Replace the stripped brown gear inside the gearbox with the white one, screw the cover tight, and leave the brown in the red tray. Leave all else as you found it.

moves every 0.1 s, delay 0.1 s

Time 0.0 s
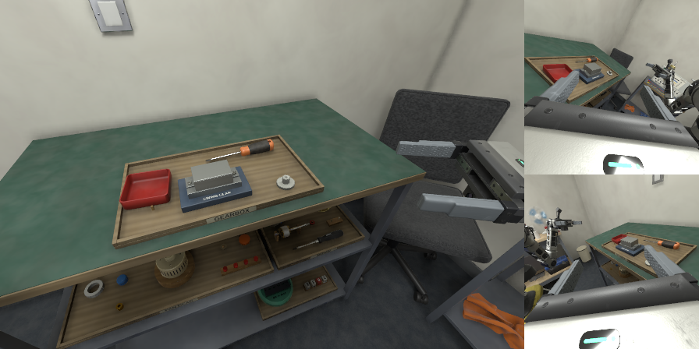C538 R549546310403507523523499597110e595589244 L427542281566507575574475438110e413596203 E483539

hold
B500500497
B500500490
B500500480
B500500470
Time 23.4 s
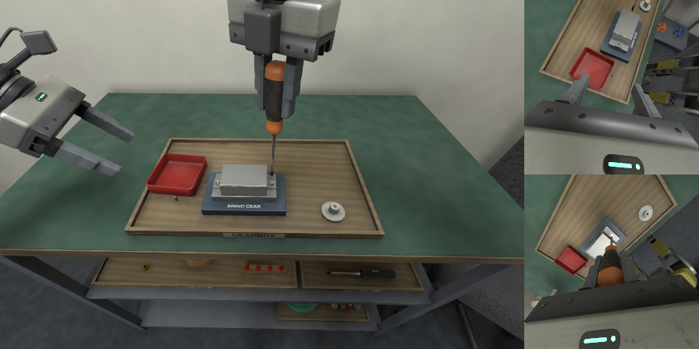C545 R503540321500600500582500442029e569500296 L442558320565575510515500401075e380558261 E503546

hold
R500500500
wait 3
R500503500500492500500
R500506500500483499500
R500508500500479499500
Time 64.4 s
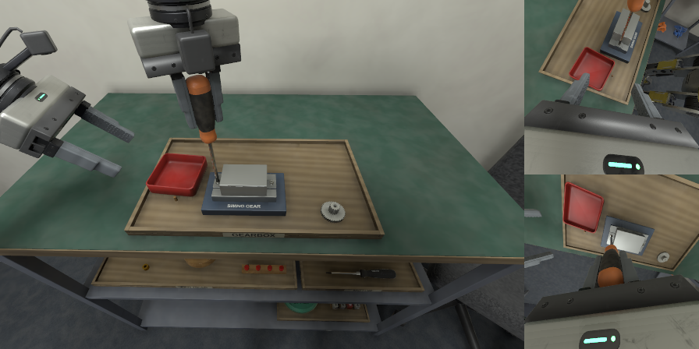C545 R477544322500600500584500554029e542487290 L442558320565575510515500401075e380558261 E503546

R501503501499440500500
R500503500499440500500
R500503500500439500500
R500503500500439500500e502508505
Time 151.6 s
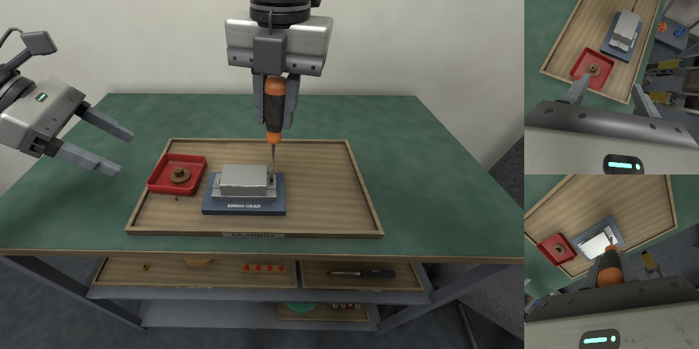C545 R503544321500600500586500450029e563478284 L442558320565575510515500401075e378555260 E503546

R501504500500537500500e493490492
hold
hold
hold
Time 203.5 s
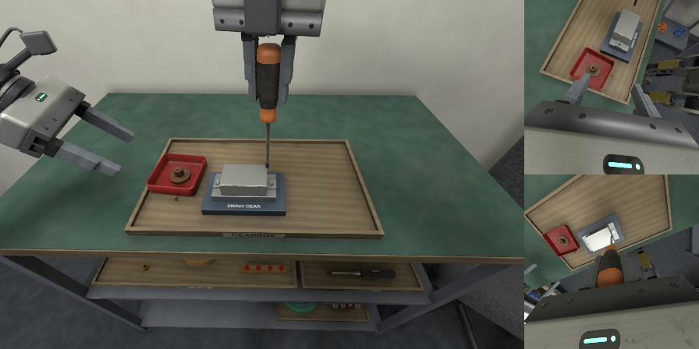C545 R501535321500600500598500483029e566488291 L442558320565575510515500401075e378555260 E503546

R502512500500475500500
R500513500500477500500
R500509500500485500500
hold
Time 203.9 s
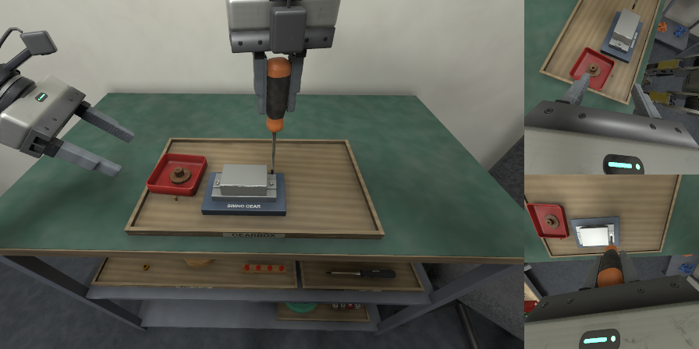C545 R503540321500600500598500519029e569492292 L442558320565575510515500401075e378555260 E503546

R500500500500499500500
hold
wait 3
R500502499
R500505498
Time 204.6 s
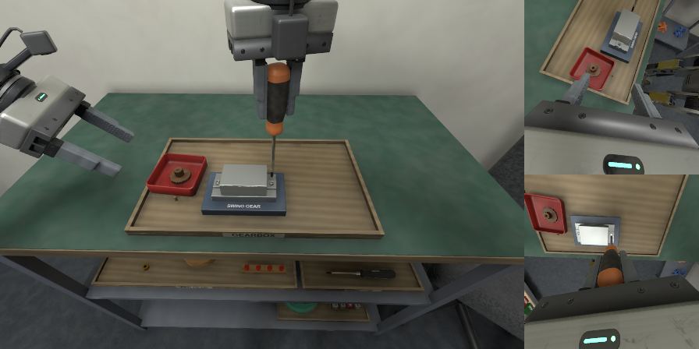C545 R503541321500600500597500524029e569493293 L442558320565575510515500401075e378555260 E503546

R500507499
R500507500
R500506500
R500506500
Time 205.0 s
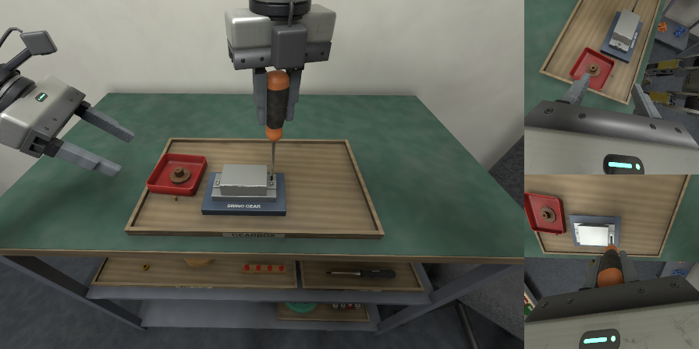C545 R503543321500600500597500524029e569494293 L442558320565575510515500401075e378555260 E503546

R500505500
R500505500500502500500
R500504500500514500500
R500504500500528500500e499492496
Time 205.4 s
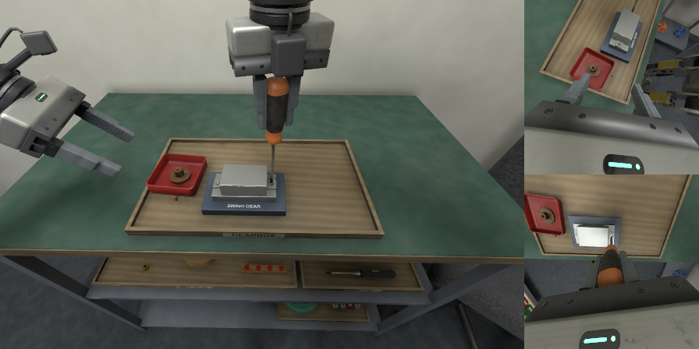C545 R503545321500600500597500523029e570494294 L442558320565575510515500401075e378555260 E503546

R500504500500540500500
R499504500500547500500
R499504500500552500500
R499504500499554500500
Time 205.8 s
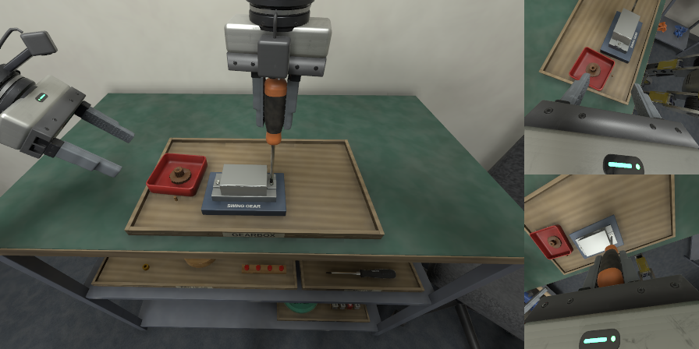C545 R503545321500600501594500466029e569490291 L442558320565575510515500401075e378555260 E503546

R499504501499554500500
R500503501499552500500
R500503501500536500500
R501503501500517500490
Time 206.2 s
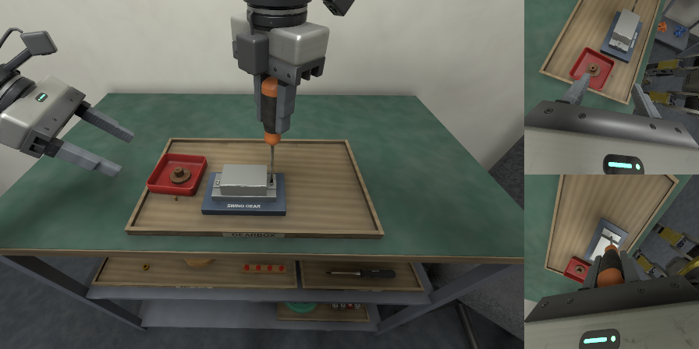C545 R502545321500600500553500415032e567486289 L442558320565575510515500401075e378555260 E503546

R501503501500507500490
R500503501499505500490
R500503500500505500490
hold
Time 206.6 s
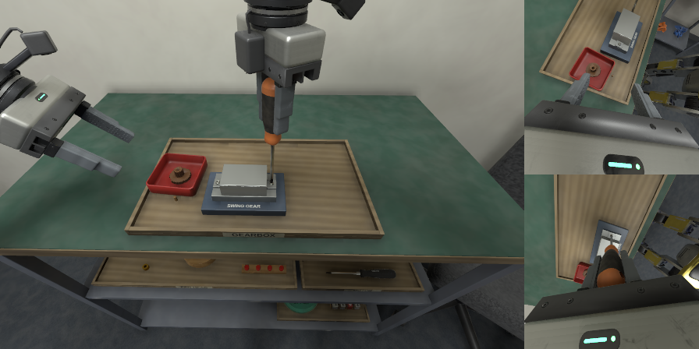C545 R502545321500600500549500413032e567486289 L442558320565575510515500401075e378555260 E503546

hold
R501503501499504500500
hold
hold
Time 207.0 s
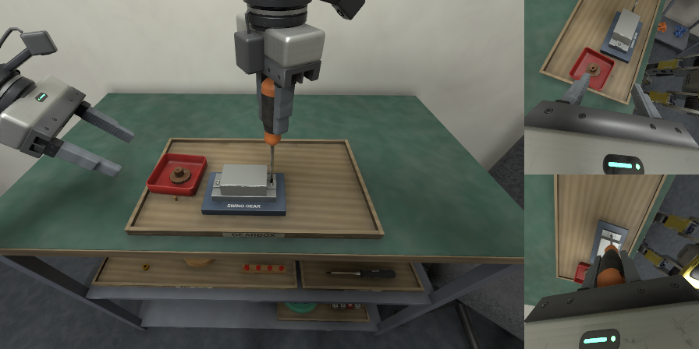C545 R502545321500600501549500413032e567486289 L442558320565575510515500401075e378555260 E503546

R500503500500491500500
R500504500500479500500
R500504500500482500500
R500504501500492500500
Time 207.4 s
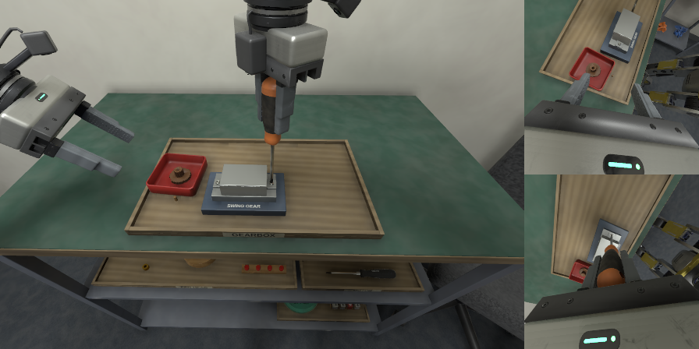C545 R502545321500600501561500420032e567487290 L442558320565575510515500401075e378555260 E503546

hold
hold
R500504500500503500500 L500501500500500500480
R500503500500507500500 L502500501
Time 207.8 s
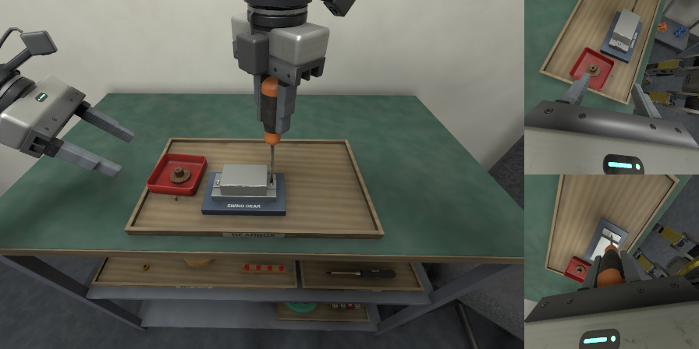C545 R502545321500600500565500424032e568488290 L442558320565575510515500401075e378555260 E503546

R500502500500506500500 L512496504500502497500
R500500500 L524491508500504494500
R500495500 L537487512500507490500
R501487500 L545484515500508488500
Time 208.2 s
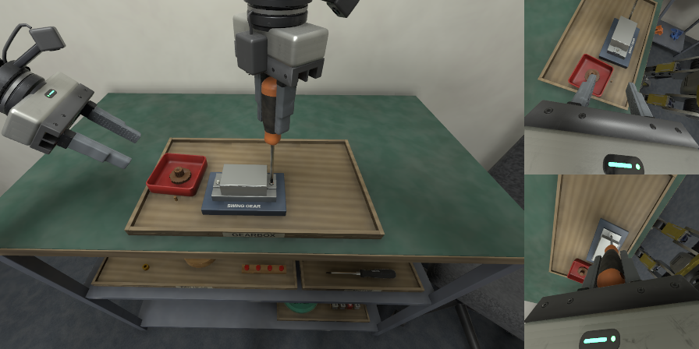C545 R502545321500600500559500419032e567487290 L449556322570571507511499401055e384558267 E503546

R502477500500496501500 L550482516499509487500e535514539
R503472500501491504500 L552482516500509487500
R507475501503487510500 L552482516500509487500
R510481503506485516500 L551482515500509487500
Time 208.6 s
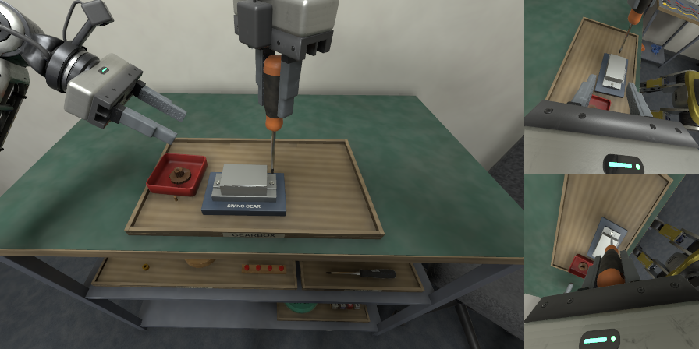C545 R503535321496600501566504425032e572485287 L470549328582557496497498400055e399562283 E503546

R512491506508484520500 L548482515500509487500
R512499509509484523500 L544484514500508488500
R511506510511484524500e549530489 L533488511500506491500
R511509509512484524500 L522492506500504494500
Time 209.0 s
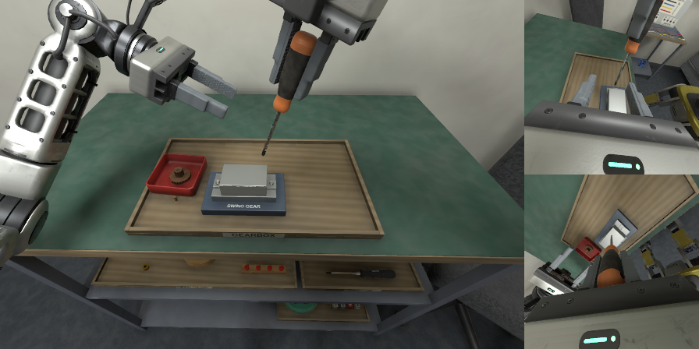C545 R508532324465593509576534444032e592495283 L490541334590542485484499401055e414562293 E503546

R510513509514485523500 L511495503
R508516510514486523500 L504498502
R506518510514487522500
R505518510514489520500 L500500500
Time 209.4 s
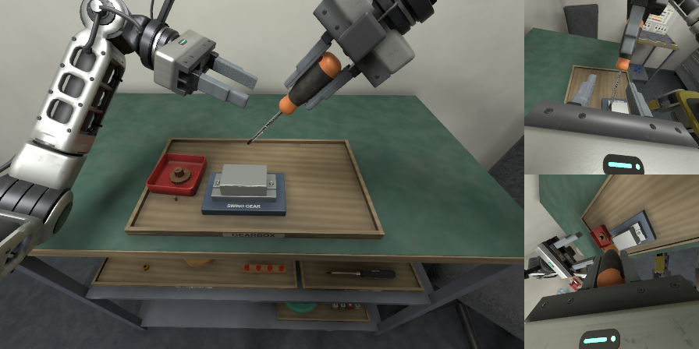C545 R512537327437576514569564467032e605508279 L494540336591539483481499402055e416562295 E503546

R503515508512492516500
R502511506508494511500
R500506504504497506500
R500502502502499502500
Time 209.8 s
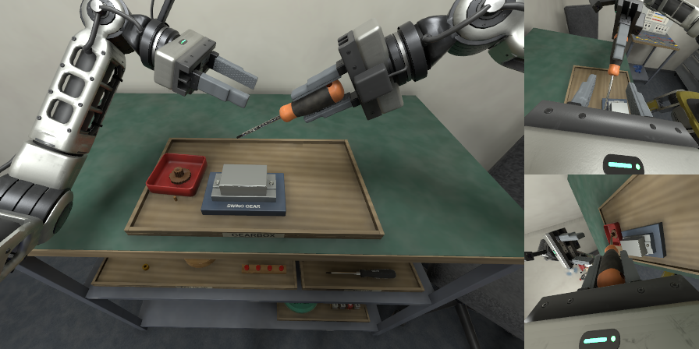C545 R513544331419556516554583488032e612523275 L494540336591539483482499402055e416562295 E503546

hold
hold
hold
L512506498501501499500
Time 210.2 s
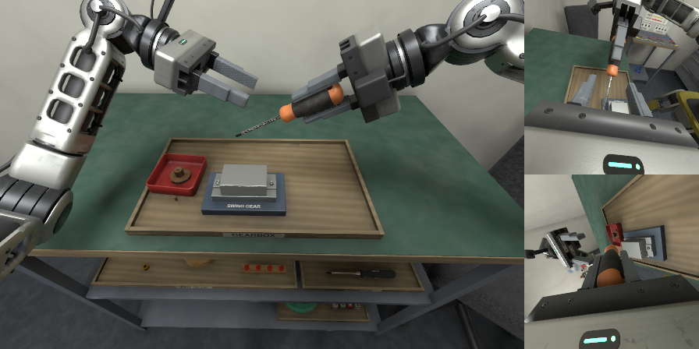C545 R513544331417554516553584490032e612524275 L494540336591539483482499402055e416562295 E503546

L525512495502502499500
L531514493
L528512494501501500500
L524511495
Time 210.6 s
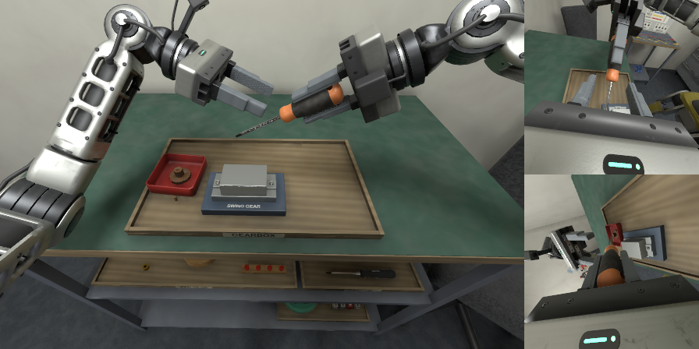C545 R513544331418554516553584490032e612524275 L503543334591538482480501402055e420564295 E503546

R500500500 L521509496
L512505498
L504502499
hold
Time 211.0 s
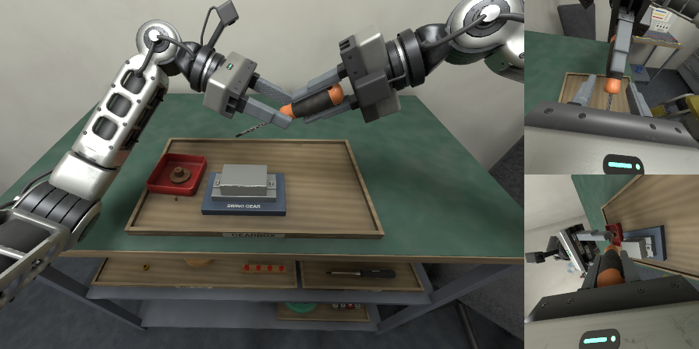C545 R513544331418554516553584490032e612524275 L511547332591538481479502402055e425566295 E503546

hold
L500500500500500500460
L500500500500500500460
L500500500500500500460
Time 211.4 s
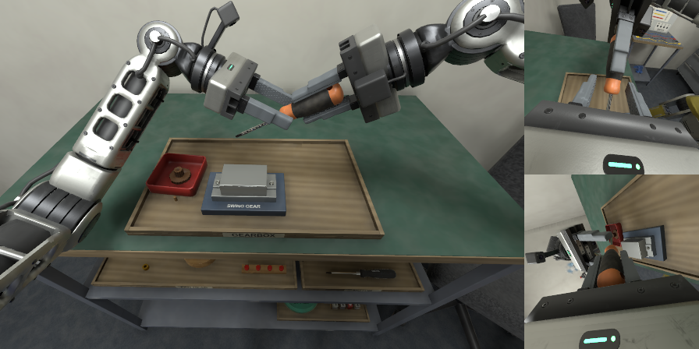C545 R513544332418554517553584490032e612524275 L511547332591538481479502402027e425566295 E503546

L500500500500500500473
hold
hold
R500500500500499500528
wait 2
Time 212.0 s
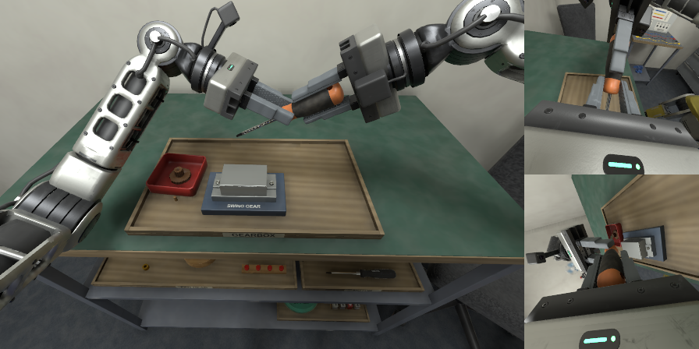C545 R513544331418554516553584490059e612524275 L511547332590538481479502402027e425566295 E503546

hold
R505497499 L500499500
R514491497 Le503502500
R525483495
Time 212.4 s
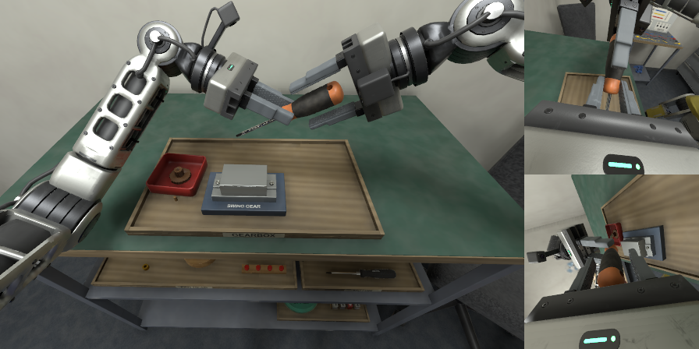C545 R516543331417554516553584490060e613524273 L511547332591538481479502402027e425566295 E503546

R534477493
R538475493 L502506504500499503500
R538476492 L506516512501496510500
R532479494 L512527522501494517500
